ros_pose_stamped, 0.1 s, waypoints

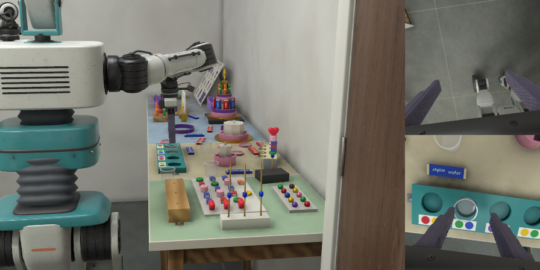R 535 -382 83, 1 -3 -100, -100 3 -1, 70. L 406 172 312, 0 0 -100, 0 -100 0, 128. Base. Camera -1308 -262 556, 96 -13 -24, -13 -99 0
right_pose: {position: {x: 0.5351, y: -0.3824, z: 0.0829}, orientation: {x: 0.697, y: -0.717, z: 0.012, w: 0.007}}
right_gripper: {position: 0.0700}
left_pose: {position: {x: 0.4063, y: 0.1719, z: 0.3117}, orientation: {x: 1.000, y: 0.001, z: 0.000, w: 0.001}}
left_gripper: {position: 0.1280}
base: {forward: 0.0000, left: 0.0000, turn_left: 0.000}

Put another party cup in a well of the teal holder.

right_pose: {position: {x: 0.4715, y: -0.3752, z: 0.0935}, orientation: {x: 0.661, y: -0.750, z: 0.021, w: 0.024}}
right_gripper: {position: 0.0760}
left_pose: {position: {x: 0.4061, y: 0.1718, z: 0.3116}, orientation: {x: 1.000, y: 0.001, z: 0.000, w: 0.001}}
base: {forward: -0.0003, left: 0.0000, turn_left: 0.000}
